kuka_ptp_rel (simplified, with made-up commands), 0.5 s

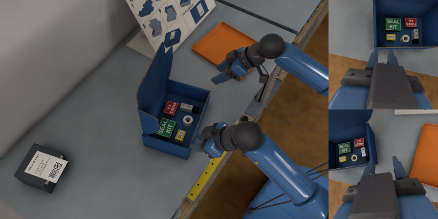R joints -24 10 109 2 -80 3, 566 10 920, 56 29 -78, 39 -92 -6, 53. L joints 5 -14 133 -3 -83 6, 455 257 906, 58 9 -81, 19 -98 2, 29. Torso joints 661. Base. Camera 205 636 1818, 38 -37 -85, -74 -67 -4

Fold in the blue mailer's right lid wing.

R: PTP_REL {A1 9.62, A2 4.55, A3 -7.03, A4 19.47, A5 8.82, A6 -24.06}
R: GRIP(0.0)
L: PTP_REL {A1 2.07, A2 11.24, A3 -8.95, A4 -4.28, A5 -8.41, A6 5.48}
L: GRIP(36.0)
